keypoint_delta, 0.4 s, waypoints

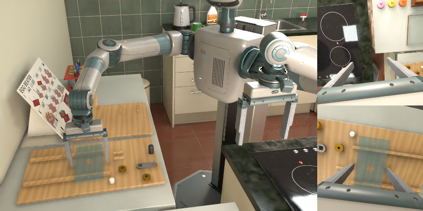R -272 712 934, 0 100 0, -98 0 -19, 121. L 289 480 735, 0 100 0, -98 0 -21, 128. Base. Camera 743, -1 46 89, 100 1 0

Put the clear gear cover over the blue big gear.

R500500500477502496520500505 L500500500 B500500500
